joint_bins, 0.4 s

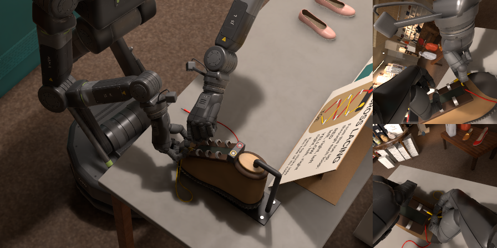R joints 5 14 -23 124 -9 -85 114, 449 -149 92, 55 52 -65, 39 -85 -35, 0, tips 18 38 106, 20 53 108, 6 45 63, -10 43 56, -22 42 51. L joints 110 2 -134 95 6 -14 82, 488 -124 162, 47 -11 -88, -6 99 -16, 6, tips 17 -32 106, 18 -62 108, 6 -43 74, -10 -40 66, -21 -39 60. Torso joints 327. Base. Camera 1059 -810 1591, -38 40 -84, 69 72 3

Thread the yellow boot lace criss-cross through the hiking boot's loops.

133 122 118 120 103 124 132 1 128 128 128 128 128 128 128 128 128 128 128 128 128 128 128 128 125 127 127 128 125 127 15 128 128 128 128 128 128 128 128 128 128 128 128 128 128 128 128 128 128 128
